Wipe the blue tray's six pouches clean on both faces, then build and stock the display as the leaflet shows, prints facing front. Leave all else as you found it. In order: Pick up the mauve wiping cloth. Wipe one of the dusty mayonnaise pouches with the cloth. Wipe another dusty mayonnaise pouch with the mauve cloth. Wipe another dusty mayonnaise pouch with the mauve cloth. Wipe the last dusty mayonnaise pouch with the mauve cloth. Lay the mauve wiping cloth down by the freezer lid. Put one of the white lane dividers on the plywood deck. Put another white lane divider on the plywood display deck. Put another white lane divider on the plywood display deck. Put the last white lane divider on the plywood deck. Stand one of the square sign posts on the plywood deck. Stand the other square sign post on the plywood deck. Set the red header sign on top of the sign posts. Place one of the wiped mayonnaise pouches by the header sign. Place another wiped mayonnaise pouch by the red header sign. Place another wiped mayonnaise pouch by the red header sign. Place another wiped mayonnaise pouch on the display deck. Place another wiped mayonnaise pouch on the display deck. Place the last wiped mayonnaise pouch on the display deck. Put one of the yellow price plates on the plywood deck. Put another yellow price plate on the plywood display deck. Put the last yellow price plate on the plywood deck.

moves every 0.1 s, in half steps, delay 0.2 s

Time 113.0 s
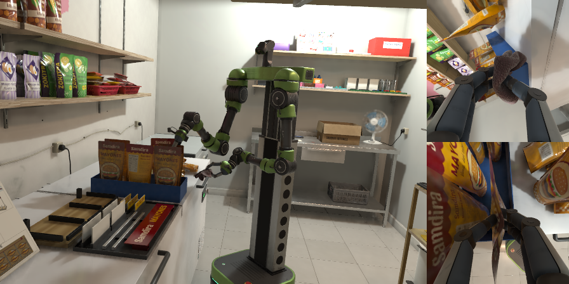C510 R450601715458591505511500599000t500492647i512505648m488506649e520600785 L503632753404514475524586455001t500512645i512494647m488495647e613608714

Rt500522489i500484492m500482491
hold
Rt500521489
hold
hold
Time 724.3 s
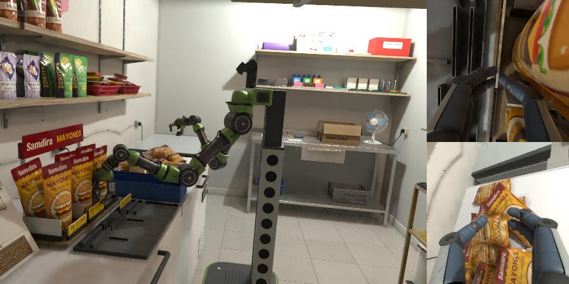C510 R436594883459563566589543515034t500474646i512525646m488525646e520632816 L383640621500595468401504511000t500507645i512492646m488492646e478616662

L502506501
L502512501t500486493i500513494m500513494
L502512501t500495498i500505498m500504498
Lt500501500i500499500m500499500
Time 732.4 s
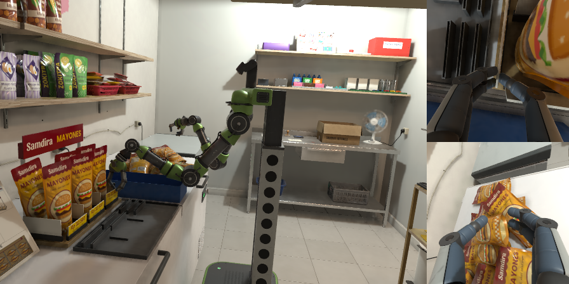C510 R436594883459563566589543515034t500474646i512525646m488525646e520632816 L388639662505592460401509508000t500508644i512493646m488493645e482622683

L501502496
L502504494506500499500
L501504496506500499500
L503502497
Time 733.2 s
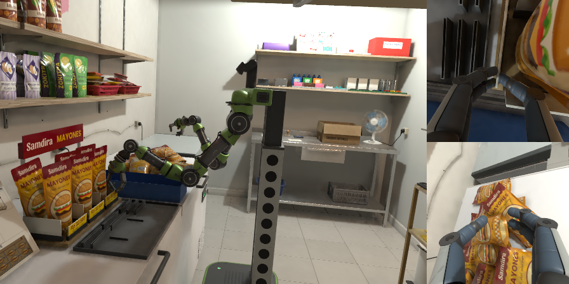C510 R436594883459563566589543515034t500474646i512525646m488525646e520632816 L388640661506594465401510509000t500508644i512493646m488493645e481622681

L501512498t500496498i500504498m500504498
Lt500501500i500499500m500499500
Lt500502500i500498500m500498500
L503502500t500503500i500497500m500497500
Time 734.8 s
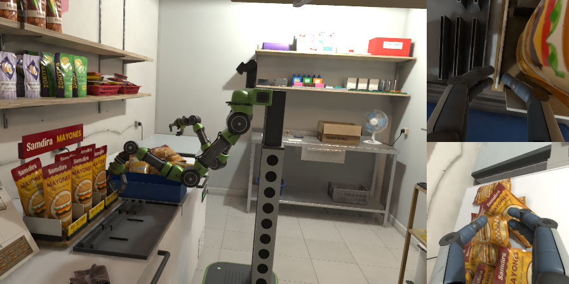C510 R436594883459563566589543515034t500474646i512525646m488525646e520632816 L388642661506594465401510509013t500516646i512485647m488485646e482622681

L545448493
L576448490t500504500i500496500m500496500
L601448487t500512500i500487500m500488500
L610444487t500518500i500482500m500482500
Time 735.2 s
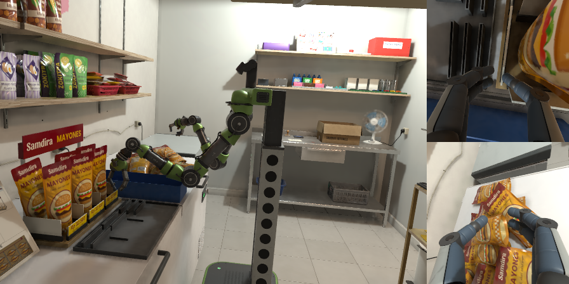C510 R436594883459563566589543515034t500474646i512525646m488525646e520632816 L394635660506594465401509509015t500516646i512485647m488485646e484624681

L612438486
L612434486
L610434487
L604436487
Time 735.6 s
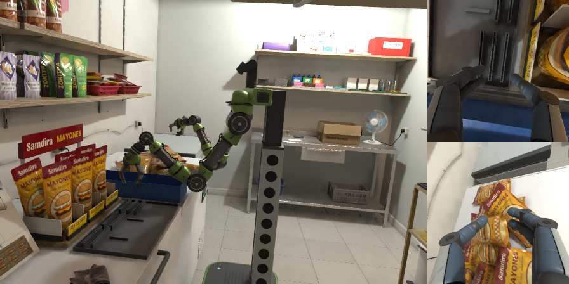C510 R436594883459563566589543515034t500474646i512525646m488525646e520632816 L412625658505594465401509509048t500533646i512468647m488468647e491629680

L587446489
L567460491
L541476495
hold
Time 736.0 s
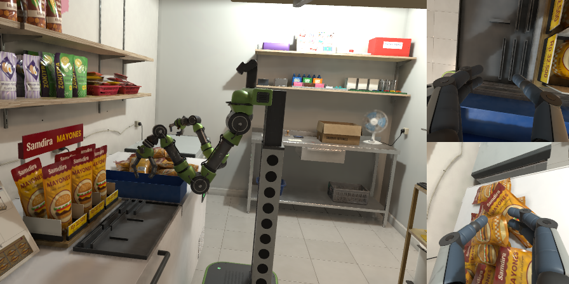C510 R436594883459563566589543515034t500474646i512525646m488525646e520632816 L427616657505594466401509509050t500534646i512467647m488467647e494630679

L507494498
hold
hold
hold
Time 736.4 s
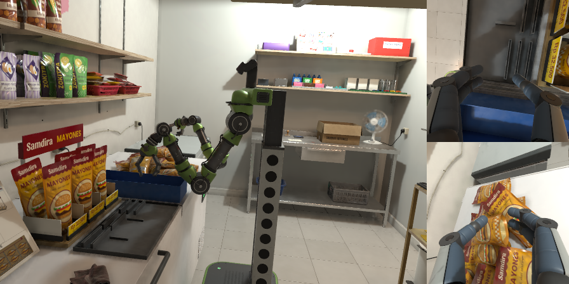C510 R436594883459563566589543515034t500474646i512525646m488525646e520632816 L429615656506594465401509509050t500534646i512467647m488467647e494630678

hold
hold
hold
hold
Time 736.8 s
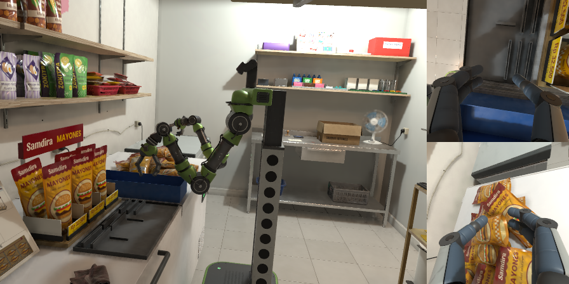C510 R436594883459563566589543515034t500474646i512525646m488525646e520632816 L429615656506594465401510509050t500534646i512467647m488467647e494630678

hold
hold
hold
hold
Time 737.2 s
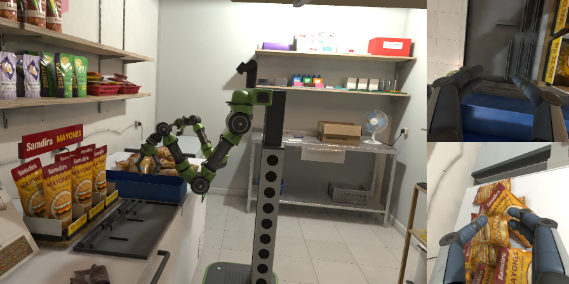C510 R436594883459563566589543515034t500474646i512525646m488525646e520632816 L429615656506594465401510509050t500534646i512467647m488467647e494630678

done
